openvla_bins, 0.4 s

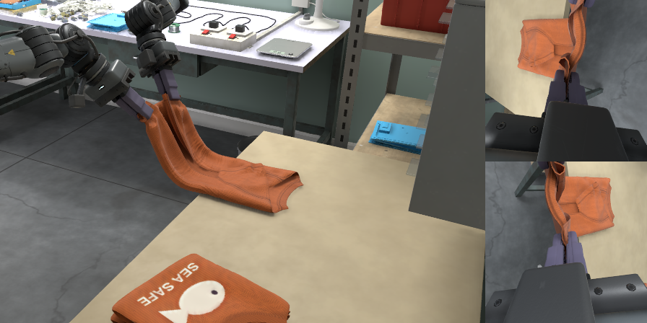R -213 -104 1159, 65 61 46, 74 -37 -56, 7. L -167 -151 1250, 34 93 -16, -74 37 56, 8. Base. Camera 1366, 4 -88 -47

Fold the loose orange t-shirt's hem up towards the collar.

142 122 116 135 122 143 22 142 121 118 136 120 141 22 128 128 128
